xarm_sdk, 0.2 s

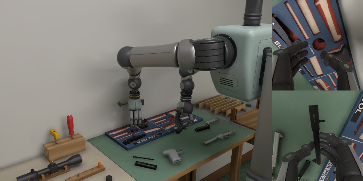R 399 -19 69, -3 9 -100, 92 40 1, 8, tips 0 -14 144, 23 11 146, 0 11 146, -23 11 146. L 598 169 78, 2 -1 -100, 87 -50 2, 30, tips 0 17 145, 23 -31 146, 0 -31 146, -23 -30 146. Base. Camera -533 1021 739, 75 -58 -32, -61 -79 0
right.set_servo_cartesian([399.1, -19.3, 68.8, 179.4, -5.6, 113.5])
right.set_gripper_position(53)
right.move_thumb(0.0, -14.4, 143.6)
right.move_index(23.0, 11.1, 146.0)
right.move_middle(0.0, 11.2, 146.1)
right.move_ring(-23.0, 11.2, 146.1)
left.set_servo_cartesian([597.6, 169.0, 77.7, 179.1, -0.1, 60.0])
left.set_gripper_position(204)
left.move_thumb(0.0, 16.7, 144.9)
left.move_index(23.0, -30.7, 146.4)
left.move_middle(0.0, -31.3, 146.4)
left.move_ring(-23.0, -30.4, 146.1)
base.move(0.0, 0.0, 0.0)

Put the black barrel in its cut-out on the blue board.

right.set_servo_cartesian([376.9, 2.8, 89.7, 182.9, -22.9, 99.3])
right.set_gripper_position(0)
right.move_thumb(0.0, 10.5, 130.1)
right.move_index(23.0, -1.9, 140.2)
right.move_middle(0.0, -2.4, 140.3)
right.move_ring(-23.0, -2.4, 140.3)
left.set_servo_cartesian([597.4, 168.5, 77.6, 179.1, -0.1, 60.0])
left.set_gripper_position(202)
left.move_thumb(0.0, 15.9, 144.9)
left.move_index(23.0, -30.9, 146.4)
left.move_middle(0.0, -30.8, 146.3)
left.move_ring(-23.0, -30.5, 146.1)
